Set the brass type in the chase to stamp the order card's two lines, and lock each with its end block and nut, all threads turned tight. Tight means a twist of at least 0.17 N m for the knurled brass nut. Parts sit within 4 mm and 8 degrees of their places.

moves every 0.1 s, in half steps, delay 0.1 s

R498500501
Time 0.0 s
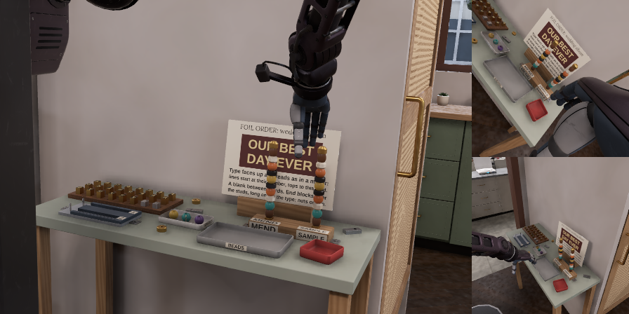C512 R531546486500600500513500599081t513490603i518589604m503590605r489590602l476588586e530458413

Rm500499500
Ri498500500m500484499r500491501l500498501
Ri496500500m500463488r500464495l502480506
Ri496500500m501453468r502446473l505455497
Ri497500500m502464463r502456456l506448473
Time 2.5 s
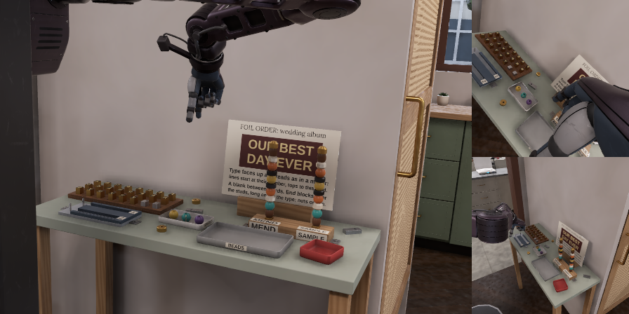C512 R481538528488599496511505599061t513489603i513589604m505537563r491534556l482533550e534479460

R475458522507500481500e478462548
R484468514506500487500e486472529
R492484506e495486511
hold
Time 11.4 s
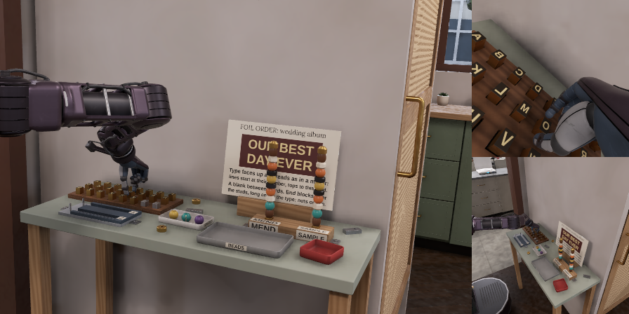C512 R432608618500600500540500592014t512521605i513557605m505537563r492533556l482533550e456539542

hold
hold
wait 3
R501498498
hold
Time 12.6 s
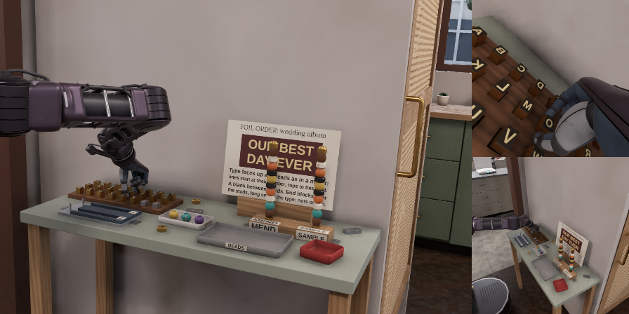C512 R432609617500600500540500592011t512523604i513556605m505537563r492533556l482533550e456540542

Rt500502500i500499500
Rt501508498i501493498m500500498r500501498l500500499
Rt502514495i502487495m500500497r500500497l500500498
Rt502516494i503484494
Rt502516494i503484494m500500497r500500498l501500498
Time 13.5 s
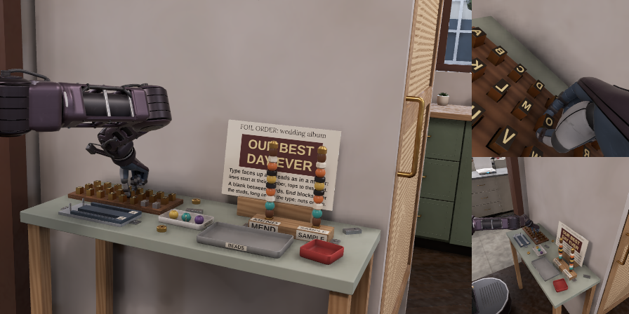C512 R432608617500600500540500592005t513528604i515553605m505537558r492533552l483533547e456539541

R502456449t502515495m500500497r500500498l500500498
R506468419
R510478399500498500500
R508492390m500501498r500501498l500501499
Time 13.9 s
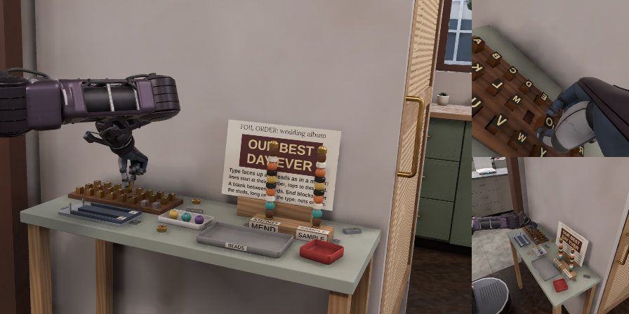C512 R433599609500600501540500592005t513528604i515553605m505537555r492533550l482533545e462533535

R508502392
R504514412
R504522435
R505532462
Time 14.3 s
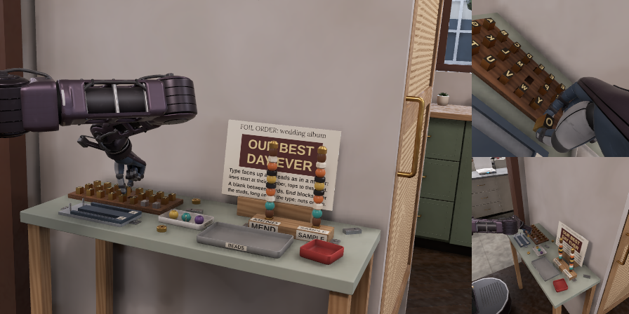C512 R435599589500600501539499592005t513528604i515553605m505538553r492534548l482534544e472532522

R505534483
R502524494
R500508500
hold
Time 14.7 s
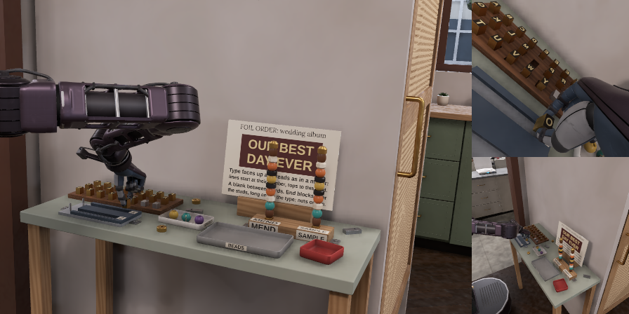C512 R436605584500600500539500592005t513528604i515553605m505538553r492534548l482534544e473536519

Rt503516495r500501499l500501499
hold
R496502499500502500500
R496508499500510500500e495502509
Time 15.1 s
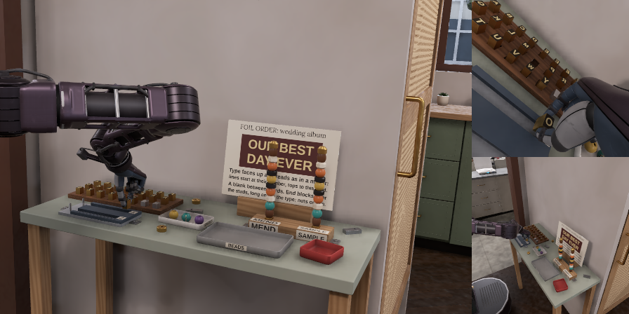C512 R436605584500600500539500592005t513528604i515553605m505538553r492535547l482535543e473536519

R498514499500512500500r499501500e492502514
R501516498e493510509
R501514496
R503510497500502500500
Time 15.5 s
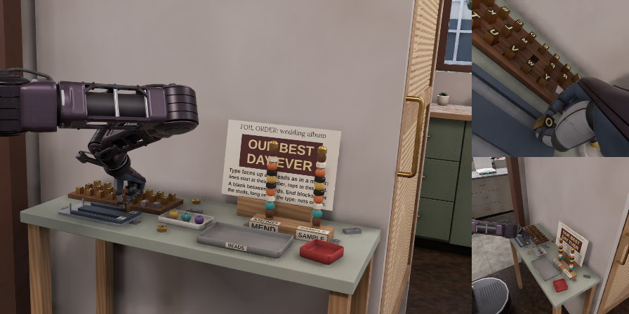C512 R436608584500600500544500590005t513527604i515553605m505538553r491536547l482535543e472537520

R502504499
R501502498
hold
hold
Rt501508498i500492498
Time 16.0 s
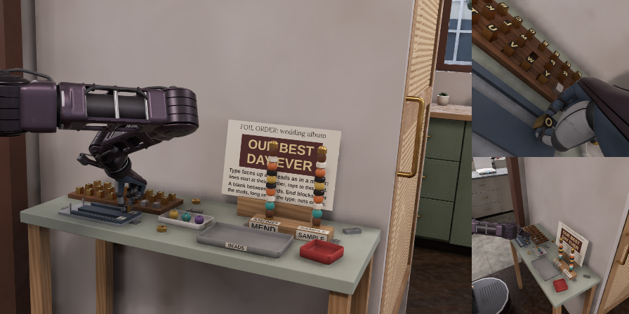C512 R437609584499600500545500589005t514528604i515553605m505538553r491536547l482535543e473538520

Rt500499500i500499500
Rt500498500i500502500
Rt500497500i501503500
hold
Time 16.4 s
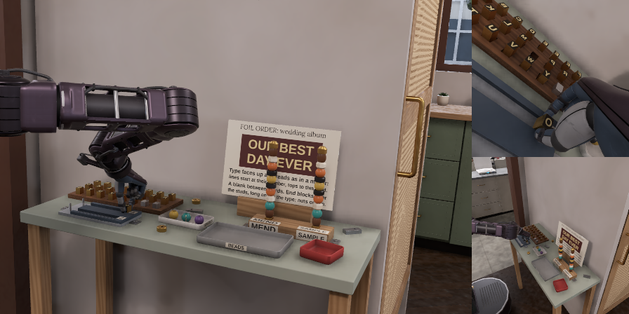C512 R437609584499600500545500589008t514526604i515554605m505538553r491536547l482535543e473538520

Rt500498500
Rt500498500i500501500
Rt500498500
R498490499t500497500
R498474499i500501500
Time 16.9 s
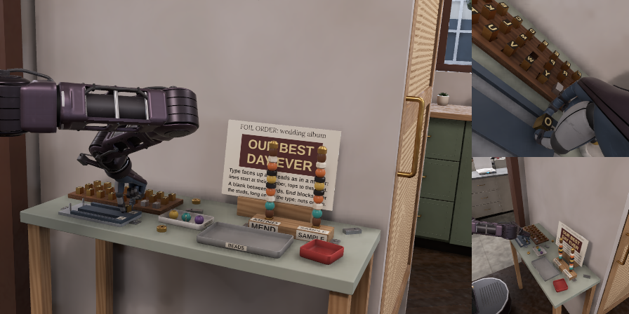C512 R437609584499600500545500589010t514525604i515556605m505538553r491536547l482535543e473538520

R487460515
R469460537501498498500t499498500i498500500m500499504r500499504l500499501
R444468565499496498500m500498506r500499503l500498504
R426478591498494499500i498501500m500499506r500499506l500499503
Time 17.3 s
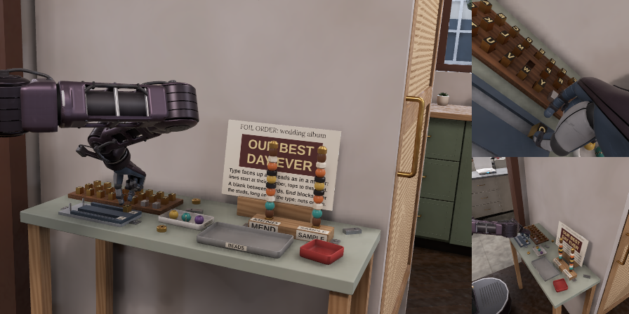C512 R435603586500600500545500589013t514522604i515556605m505538554r491535548l482535543e471535522

R415488603500494500500m500500505l501499505
R415498603502494501500m500500504r500499504
R425508589502494501500m500500502l501500503
R441520569m500500502
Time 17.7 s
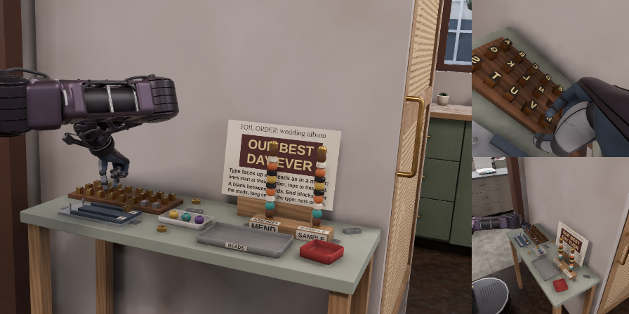C512 R420600605500600499541501591014t513521604i513558605m505536561r491534554l482533548e458535540

R461522543502496501500r500500501l500500501
R482512520
hold
R499500498
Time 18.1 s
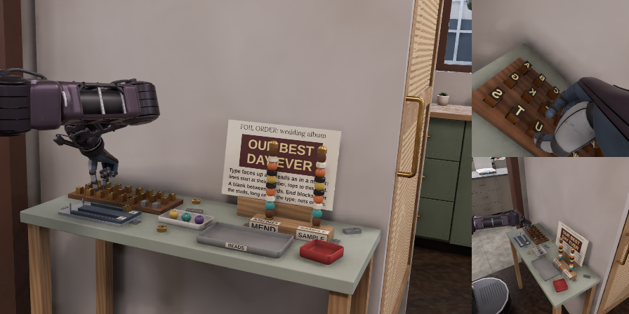C512 R412604615500600499539501592014t513521604i513558605m505536563r491534555l482533550e449538547

hold
R498502499
R498512499
R496524501501502498500
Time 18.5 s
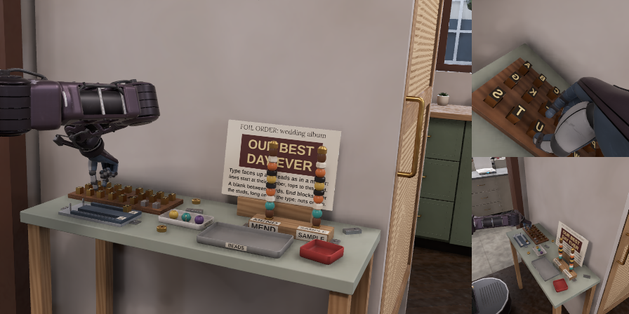C512 R412604615500600500539500592014t513521604i513558605m505536563r491534555l482533550e449538547

R496528499
R496522499
R499514498500500500500
hold
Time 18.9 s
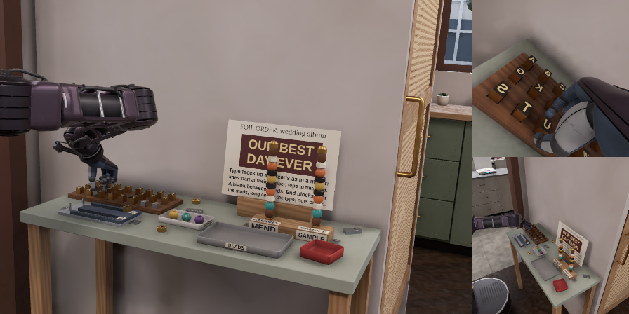C512 R412609615500600500540500592014t513521604i513558605m505536563r491534555l482533550e448541548

R498500499
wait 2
Rt500504500i500497500
hold
R498498499
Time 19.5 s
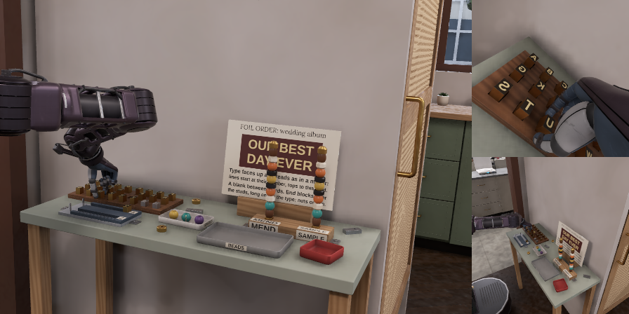C512 R412609615500600500540500592013t513521604i513557605m505536563r491534555l482533550e447542548

Rt500503500i500497500
hold
Rt499500500i500499500
Rt500505499i500495499m500500499r500500499
Rt501512496i502489496m500500497r500500497l500500498
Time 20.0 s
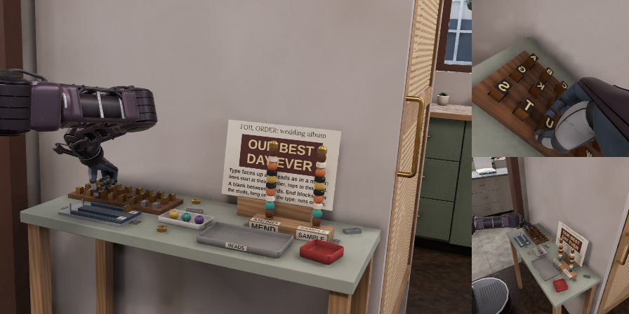C512 R412609615500600500540500592008t513525604i513554605m505536563r491534555l482533550e447542548

Rt502516494i503485494l501500498
Ri502486495m500500497
Rt501515495i501485495m500500497r500500498l501501498
Ri501485495r500500498
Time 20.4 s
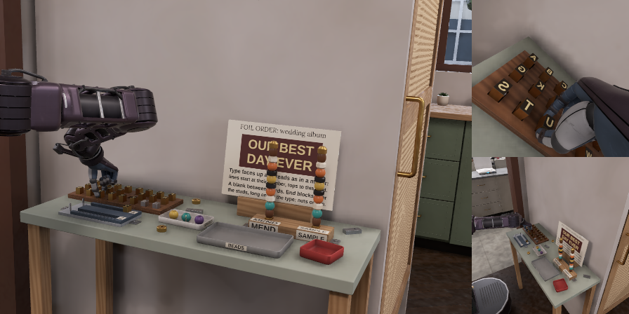C512 R412609615500600500540500592005t513527603i514552604m505536560r491534553l482533548e447542548

R496486499m500500497r500500498l500500498
R498464499t502515495r500500498l500500498
R506448487
R520452466m500500498r500501498l500501498e533460478
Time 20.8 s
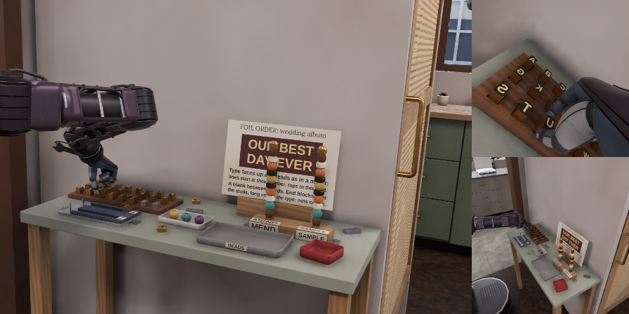C512 R412607615500600500540500592005t513527604i513552605m505536556r492534551l482533546e448540548

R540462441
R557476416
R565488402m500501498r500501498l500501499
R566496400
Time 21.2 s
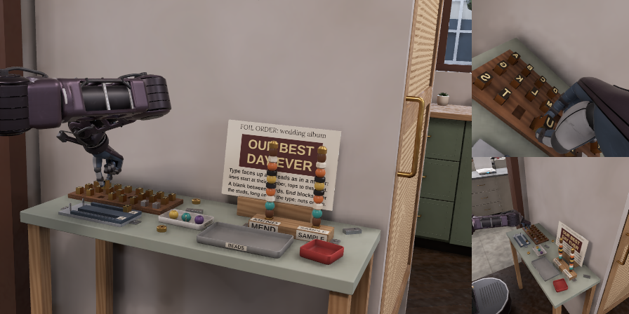C512 R419599606500600501540499592005t513527604i513552605m506536554r492535549l482534544e458533540

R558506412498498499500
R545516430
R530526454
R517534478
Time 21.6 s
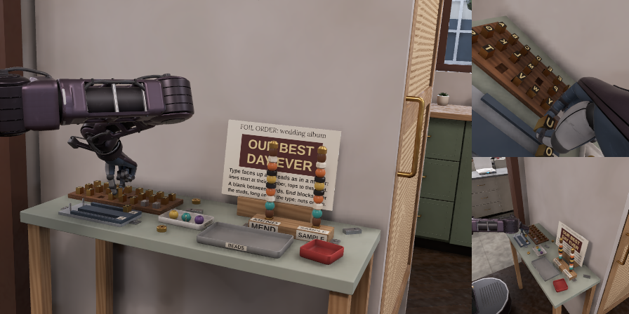C512 R430600588500600501539499592005t513527604i513552605m506537553r492535547l482535543e470533525

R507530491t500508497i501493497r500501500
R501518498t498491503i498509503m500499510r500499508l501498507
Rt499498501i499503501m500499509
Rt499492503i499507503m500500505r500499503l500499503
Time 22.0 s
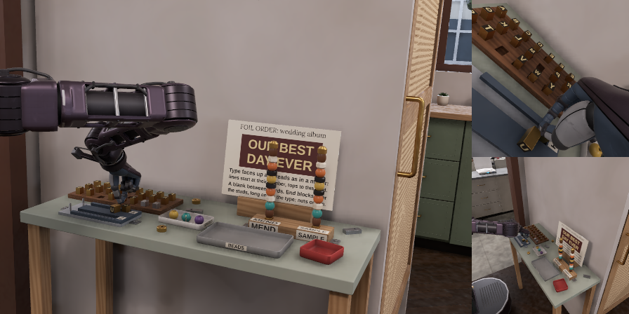C512 R433605586500600500539500592000t514535602i514545603m506537554r492535549l482534544e471536522

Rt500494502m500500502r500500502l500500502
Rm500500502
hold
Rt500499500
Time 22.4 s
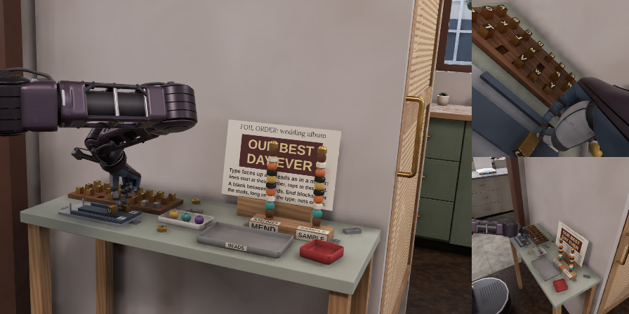C512 R433605585500600500539500592004t513527605i513552606m506536561r492534554l482533549e471536522

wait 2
R498484499t500495500i500505500
R496468501502504501500
R487462503506526510500
R473466507511552520500
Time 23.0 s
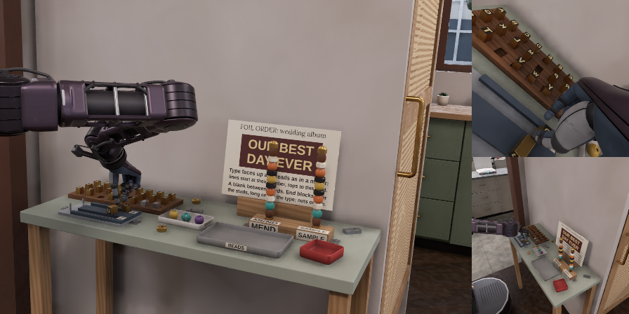C512 R433603586500600500539500592010t513523605i513555606m506536563r492534555l482533550e472535522

R453474512518576526500
R437482517526588526500
R424492518531594523500e382382629
R428494519534596518500e338360633
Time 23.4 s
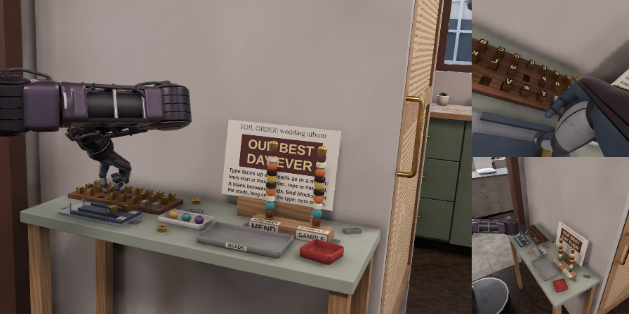C512 R424598588487598514575501566012t513522605i513557606m506536563r492534555l482533550e466534531

R429500517538598513500e309396616
R434508514540596505500e302444591
R445516511537588500500e317480565
R458520509532574497500e351504541
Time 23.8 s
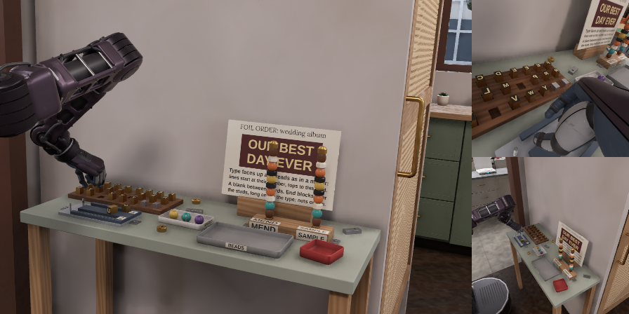C512 R411597593497589545600500507012t513522605i513557606m506536563r492534555l482533550e432513554

R476514504519544497500e414510519
Re465506507
hold
hold
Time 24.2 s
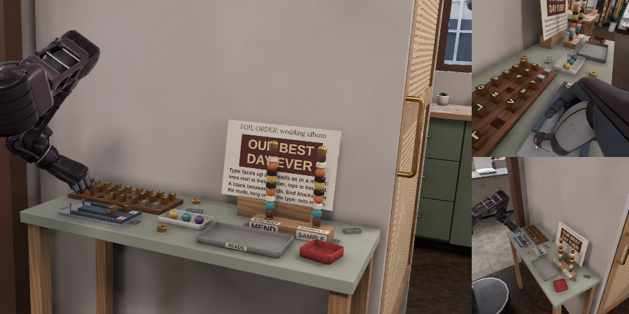C512 R406600594516582556596500473012t513522605i513557606m506536563r492534555l482533550e412514559

R498500499500500500500
B500501496
B499505483
B498510466
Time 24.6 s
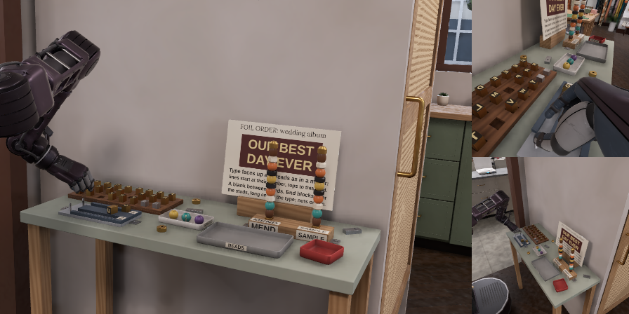C512 R406600594516582556596500473012t513522605i513557606m506536563r492534555l482533550e412514559

R498498499 B498516449
B498519437
B498521430
B497521431
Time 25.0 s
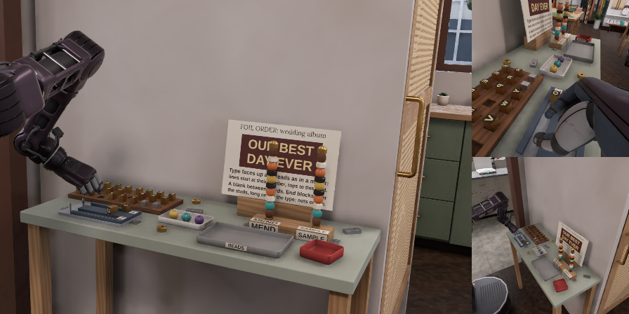C512 R415600589523582553592500461012t513522605i513557606m506536563r492534555l482533550e416514553

B497520436
B498516447
B499510464
B499505482
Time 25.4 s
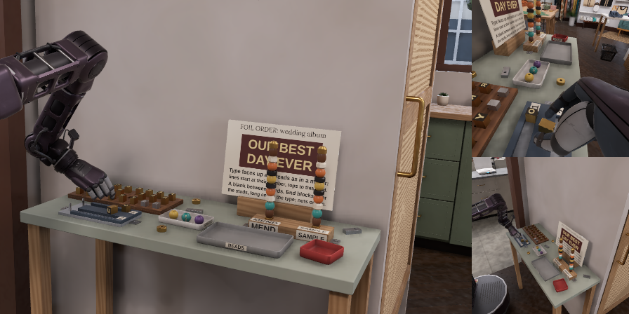C512 R425600580532582548583500445012t513522605i513557606m506536563r492534555l482533550e420514544

hold
hold
hold
hold
